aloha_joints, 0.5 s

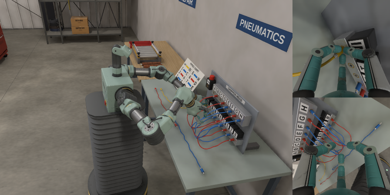R joints 145 85 -118 124 -124 95 10, 450 -433 327, 61 0 -79, -79 0 -61, 32, tips 0 -24 146, 21 12 147, -20 12 147. L joints 89 -1 -120 57 61 -58 -71, 767 1 93, 79 5 -61, 61 3 79, 11, tips 0 14 143, 13 -1 143, -13 -4 143. Torso joints 401. Base. Camera -202 -1344 1112, 27 81 -52, 96 -29 4
[1.548, -0.018, -2.087, 0.992, 1.059, -1.021, -1.238, 0.08, 0.000, 0.014, 0.143, 0.013, -0.001, 0.143, -0.013, -0.004, 0.143, 2.529, 1.482, -2.061, 2.159, -2.162, 1.666, 0.174, 0.22, 0.000, -0.024, 0.146, 0.021, 0.012, 0.147, -0.020, 0.012, 0.147, 0.401, 0.000, 0.000, 0.000]

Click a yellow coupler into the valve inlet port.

[1.564, 0.005, -2.087, 1.065, 1.054, -1.062, -1.189, 0.25, 0.000, 0.028, 0.148, 0.020, -0.012, 0.147, -0.021, -0.012, 0.147, 2.526, 1.480, -2.062, 2.156, -2.161, 1.663, 0.175, 0.22, 0.000, -0.024, 0.147, 0.021, 0.012, 0.147, -0.020, 0.012, 0.147, 0.401, 0.000, 0.000, 0.000]
